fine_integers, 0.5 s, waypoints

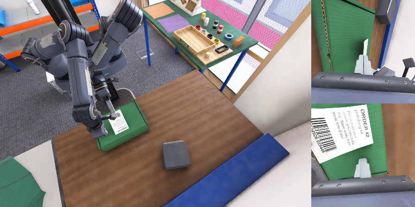R 544 -83 91, 0 0 -100, 98 -17 0, 0. L 478 2 144, 77 -2 -64, 64 -2 77, 0. Base. Camera 904 49 784, -47 23 -86, 50 87 -4
54381,-8331,9134,-24065,-20186,-48,0,47842,212,14357,17219,16714,7784,15,0,0,0

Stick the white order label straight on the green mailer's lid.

54352,-8399,8766,-24072,-20176,7,0,46518,249,10531,17281,16715,7854,1215,3,-3,-4
